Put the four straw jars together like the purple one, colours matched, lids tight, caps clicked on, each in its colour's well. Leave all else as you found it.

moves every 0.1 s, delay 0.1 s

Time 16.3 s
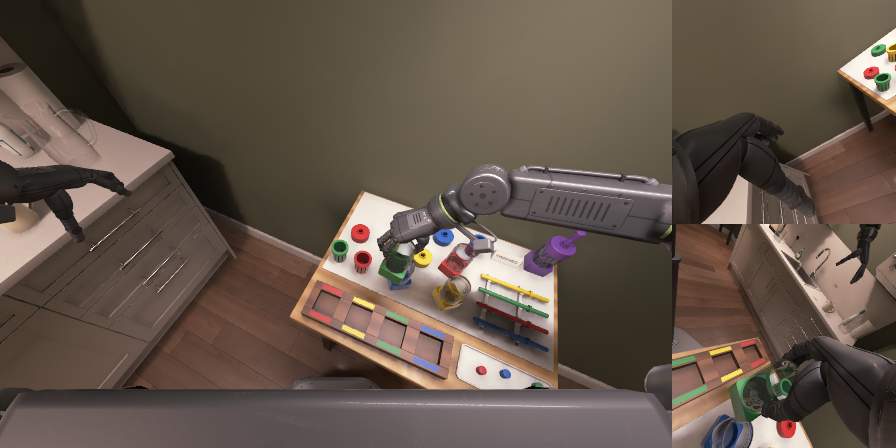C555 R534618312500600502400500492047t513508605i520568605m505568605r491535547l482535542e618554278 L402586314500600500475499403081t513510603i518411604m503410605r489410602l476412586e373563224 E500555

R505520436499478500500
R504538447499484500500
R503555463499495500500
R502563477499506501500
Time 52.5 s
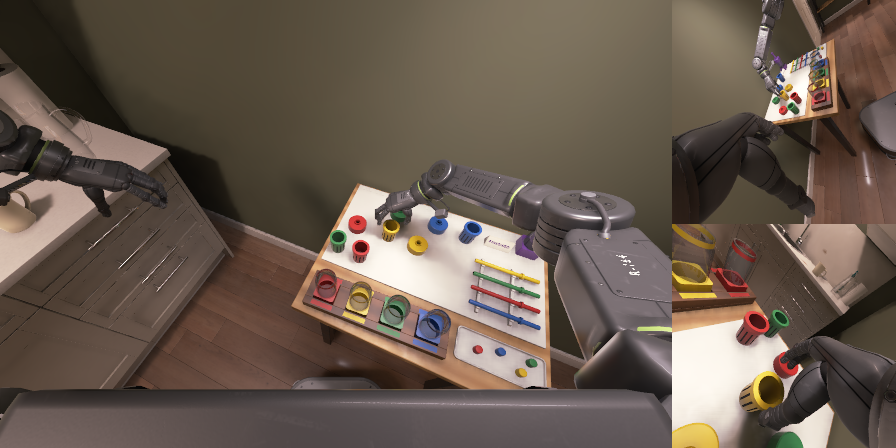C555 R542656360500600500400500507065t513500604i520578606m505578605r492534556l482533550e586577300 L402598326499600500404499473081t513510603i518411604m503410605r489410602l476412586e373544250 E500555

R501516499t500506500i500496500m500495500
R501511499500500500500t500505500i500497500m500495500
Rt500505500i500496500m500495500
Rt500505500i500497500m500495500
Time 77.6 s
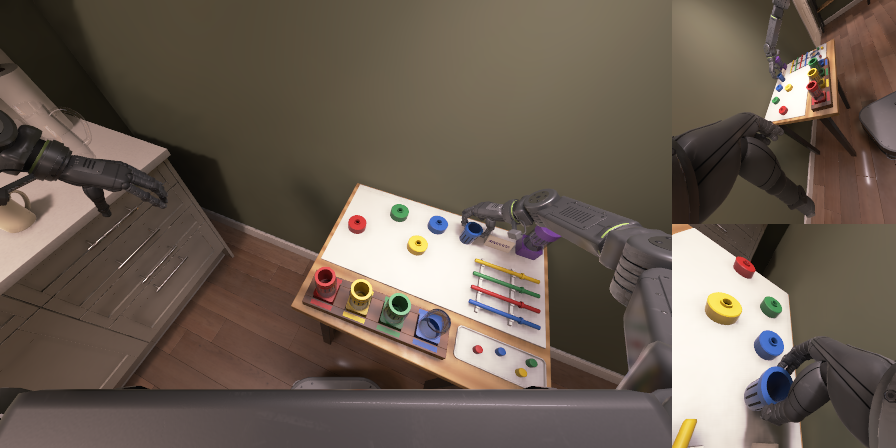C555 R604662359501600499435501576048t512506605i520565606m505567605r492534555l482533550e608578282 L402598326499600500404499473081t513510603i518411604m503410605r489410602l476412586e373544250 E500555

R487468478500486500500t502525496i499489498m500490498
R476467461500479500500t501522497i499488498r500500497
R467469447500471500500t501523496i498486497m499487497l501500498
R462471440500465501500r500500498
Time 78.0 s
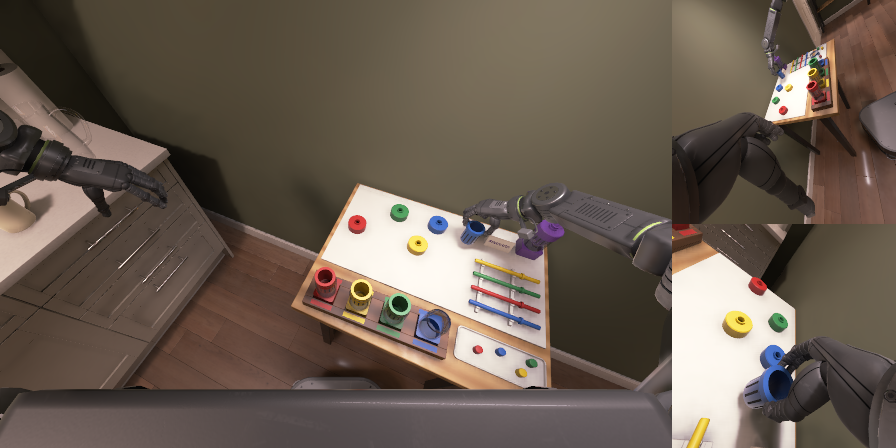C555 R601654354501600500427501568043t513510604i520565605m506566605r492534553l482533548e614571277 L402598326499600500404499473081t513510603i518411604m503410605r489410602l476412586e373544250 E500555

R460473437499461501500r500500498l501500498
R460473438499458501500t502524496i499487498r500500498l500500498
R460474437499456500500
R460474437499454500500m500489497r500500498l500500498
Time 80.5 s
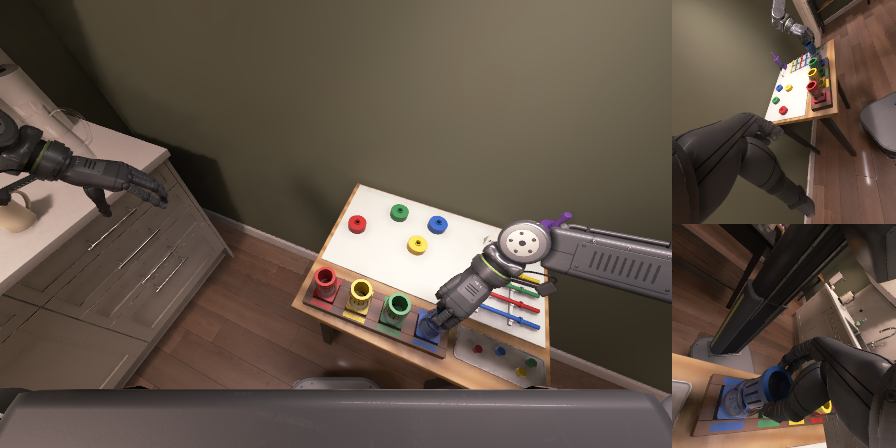C555 R558634287496600505424500435043t513509605i520564605m505565605r491535547l482535543e626560258 L402598327499600500404499473081t513510603i518411604m503410605r489410602l476412586e373544250 E500555

R501536500
R500531499
R501521499
R500511498
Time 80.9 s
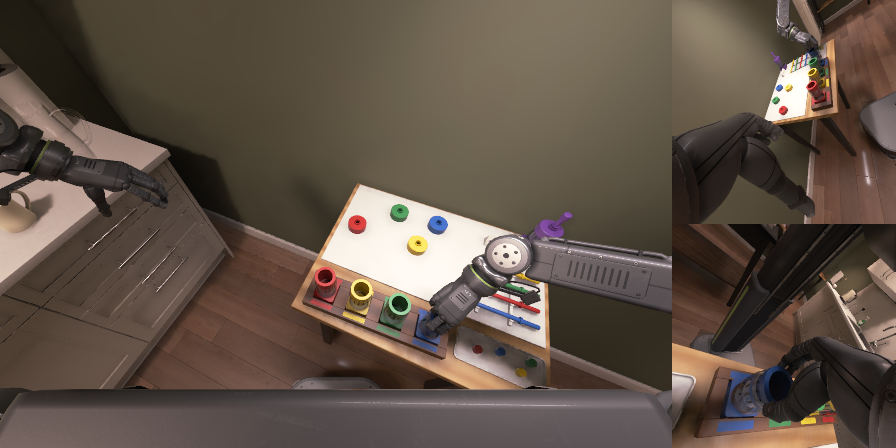C555 R558645287496600505424500435043t512509605i520564605m505565605r491535547l482535543e624564261 L402598326499600500404499473081t513510603i518411604m503410605r489410602l476412586e373544250 E500555

hold
hold
hold
R500500499500499500500t500519498i499491499m501491498r500501500
Rt500506500i500497500m500497500
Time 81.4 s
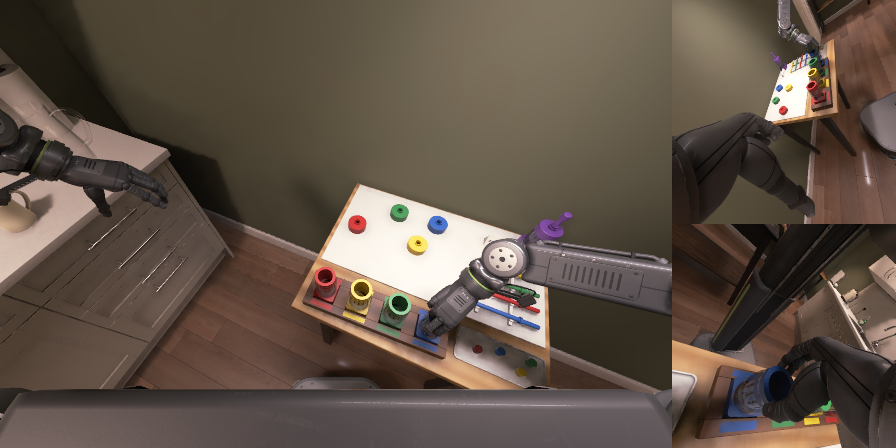C555 R558647287496600506424500435043t512509605i520564605m505565605r491535547l482535543e624565262 L402598327499600500404499473081t513510603i518411604m503410605r489410602l476412586e373544250 E500555

Rt500499500i500501500m500501500r500499500
R501500499500500500500t500499500i500501500r500499500
Rt500499500i500502500m500502500
R501498499t500498500i500502500m500502500
R501488500500501500500t500495500i500507500m500507500r500500501l500499501
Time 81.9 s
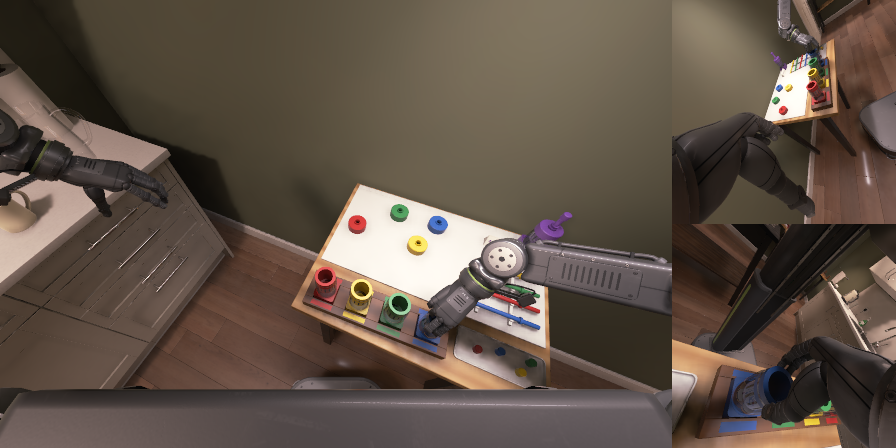C555 R558647287496600505424500434047t512506605i520566606m505566605r491535548l482535543e624565262 L402598327499600500404499473081t513510603i518411604m503410605r489410602l476412586e373544250 E500555

R501478502500505500500t500491500i500512500m500512500l500499503
R505475516500513500500t500487499i500516499m500516500r500499505
R510479531500522500500t500491500i499512500r500499504l501498503
R515492547499531499500i499507500l501499504
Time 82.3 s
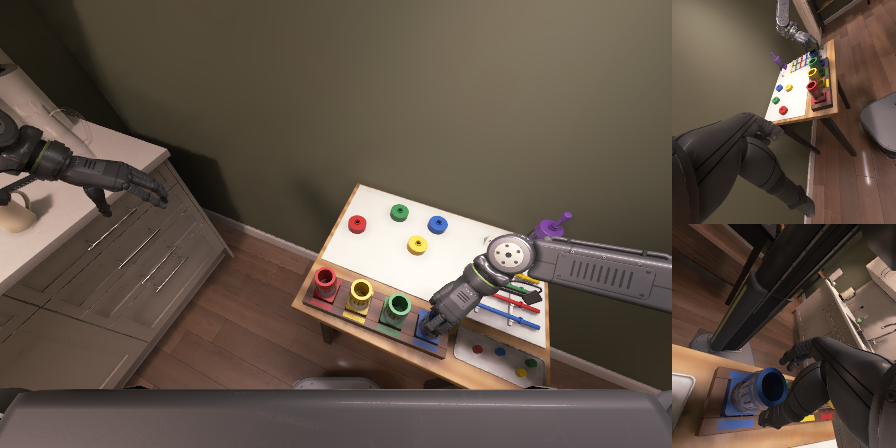C555 R558642288496600506422500438067t512498605i520577606m505578605r491534549l482534545e625563260 L402598326499600500404499473081t513510603i518411604m503410605r489410602l476412586e373544250 E500555

R518505557499537500500r500500502e497499509
R520516562499542500500r500500502
R521521564499545500500
R521522564499548500500r500500502l500500501
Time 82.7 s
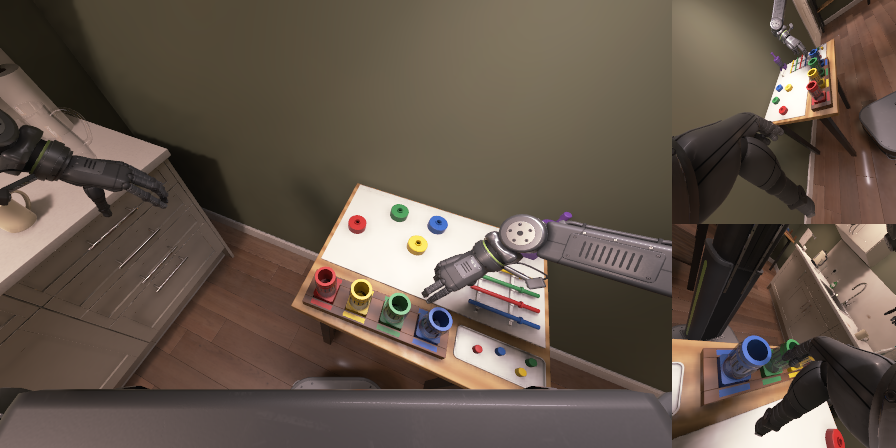C555 R563642304498600505405500469079t512493604i520585606m505584605r492534553l482533549e625562261 L402598327499600500404499473081t513510603i518411604m503410605r489410602l476412586e373544250 E500555

R521522564499550500500
R521522564499551500500
R521522564499551500500
R521522564500550500500e484509528
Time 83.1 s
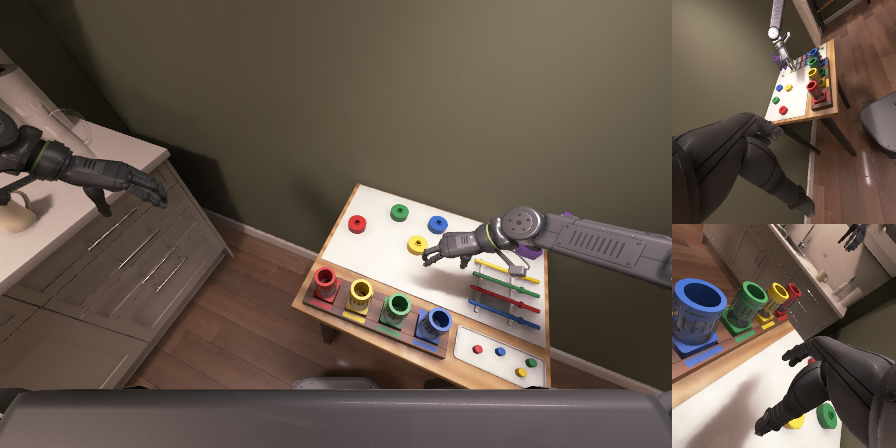C555 R568648322500600503401500514078t512493604i520585606m505584605r492534555l482533550e622566266 L402598326499600500404499473081t513510603i518411604m503410605r489410602l476412586e373544250 E500555

R521522565500549501500e481507531
R521522565501547501500e476506538
R521522565501545501500
R521522564501541500500
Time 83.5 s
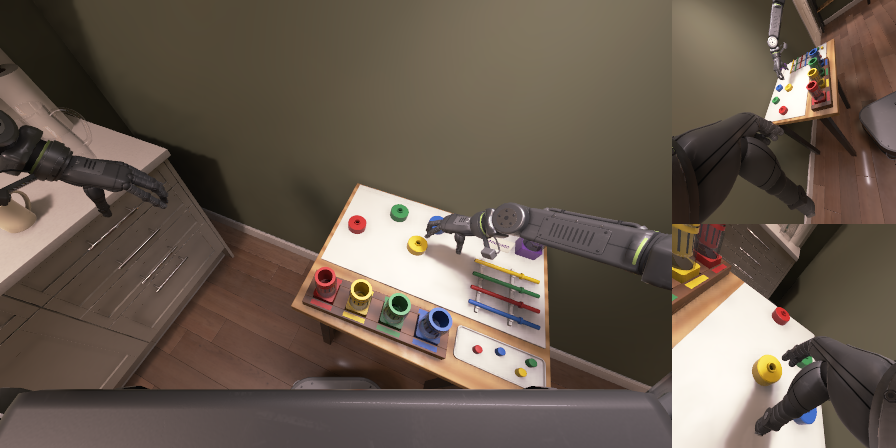C555 R575656344501600500426500567078t512493604i520584606m505584605r492534555l482533550e617569275 L402598326499600500404499473081t513510603i518411604m503410605r489410602l476412586e373544250 E500555

R520520563501536500500
R517517554501526500500
R513513542501517500500
R508509525
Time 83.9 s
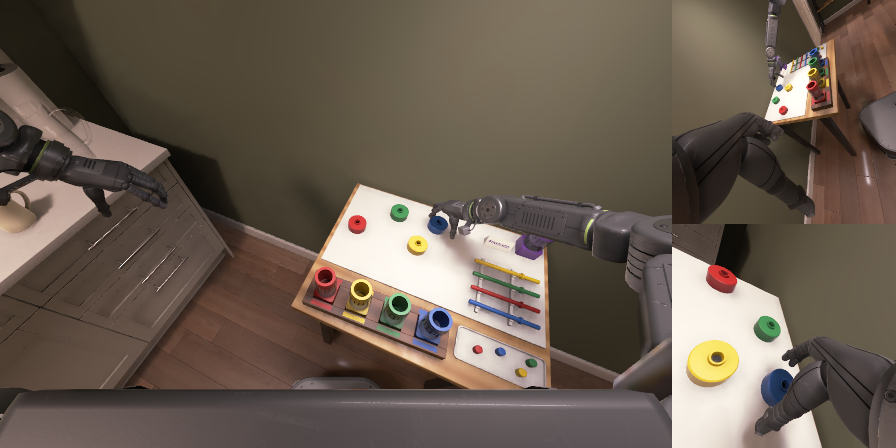C555 R581662363500600499458500591078t512493604i520584606m505584605r492534555l482533550e606572286 L402598326499600500404499473081t513510603i518411604m503410605r489410602l476412586e373544250 E500555

R505505512
hold
hold
hold
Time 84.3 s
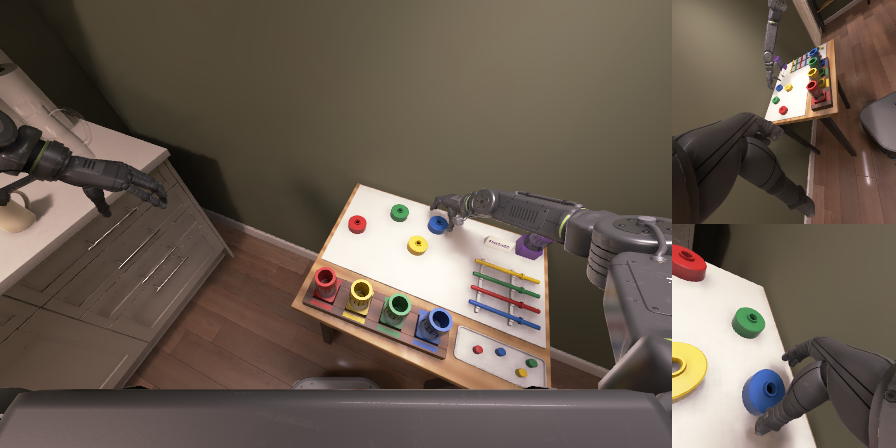C555 R583664370499600500465500594078t512493604i520584606m505584605r492534555l482533550e601577289 L402598326499600500404499473081t513510603i518411604m503410605r489410602l476412586e373544250 E500555

hold
R500507498t500503500i500499499m501497500
R500514498500500499500t500505500i500497499m501495500
R500519498t500505500i500497500m500495500
R500520499t500504500i500495500m500495500
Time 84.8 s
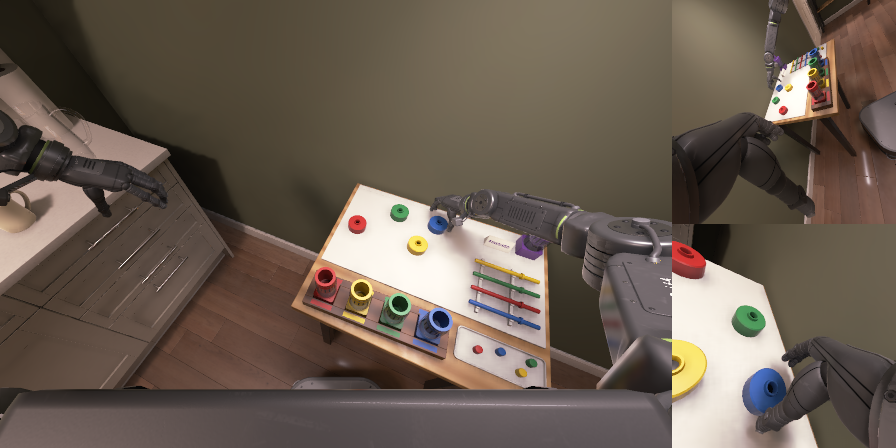C555 R583666370500600500465500594074t512496605i519583605m505582605r492534555l482533550e600579289 L402598326499600500404499473081t513510603i518411604m503410605r489410602l476412586e373544250 E500555

R500518499t500505500i500494500m500495500
R500515499t500505500i500496500m500495500
Rt500505500i501495500m500495500
Rt500505500i501495500m500495500
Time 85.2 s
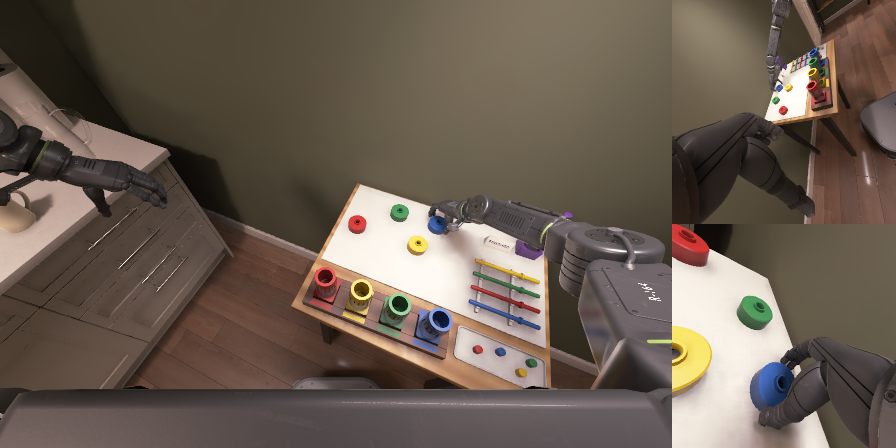C555 R583672370500600500465500594062t512502605i519576605m505576605r492534555l482533550e596584289 L402598326499600500404499473081t513510603i518411604m503410605r489410602l476412586e373544250 E500555

R500501498t500505500m500495500
Rt500499500i500495500m500499500
Rt501500500i500499500
Rt501515499i499493500m500493499r500500499l500500499
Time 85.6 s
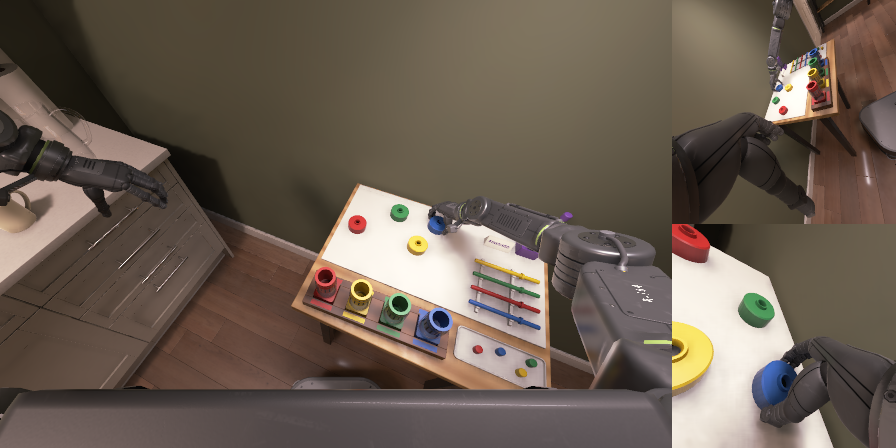C555 R583673370501600500465500594056t512503604i520572605m505572605r492534555l482533550e595586289 L402598326499600500404499473081t513510603i518411604m503410605r489410602l476412586e373544250 E500555

Rt502531496i499488499m500486498r500500498l500500498
Rt503540491i498482498m499481496l501500498
Ri498481498r500500498l501501498
Rt502539490i498479497m500479495r500500498l501501498
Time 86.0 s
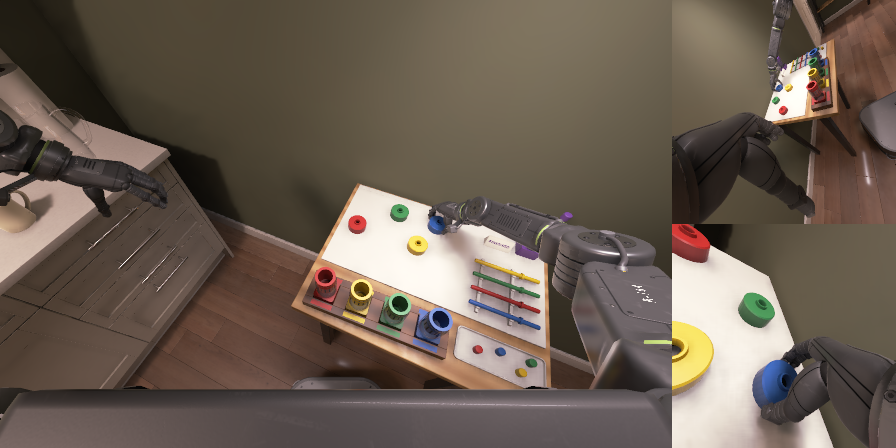C555 R583673370501600500465500594052t513507605i520571605m505572605r492534554l482533548e595586289 L402598326499600500404499473081t513510603i518411604m503410605r489410602l476412586e373544250 E500555

R501498499500499500500t502538490r500500498
R500488498500494500500r500500498l500500498
R500476496500487500500
R497466488500474500500i498480497r500500498l500500498
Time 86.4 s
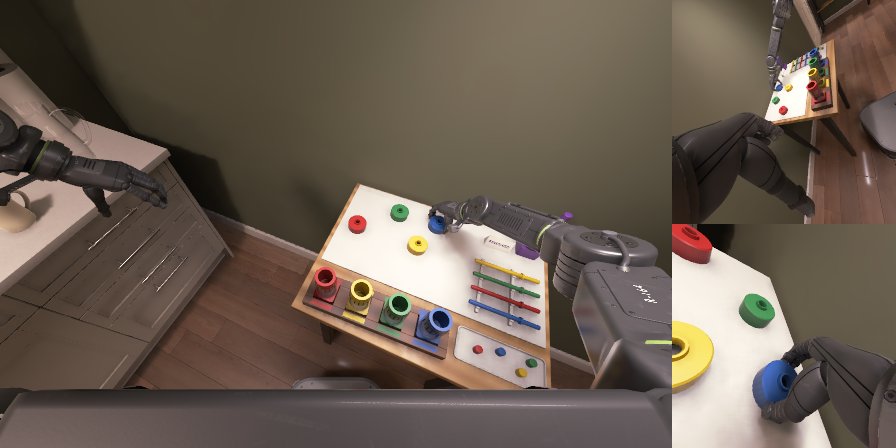C555 R583673370501600500464500593052t512507605i520571605m506571605r492534551l482534546e596585289 L402598326499600500404499473081t513510603i518411604m503410605r489410602l476412586e373544250 E500555

R494462478500462500500e524486487 L501499498
R490466466500453501500r500501498l500501498e523488485
R487472458500448501500e519491486
R485478453500447501500e516493488
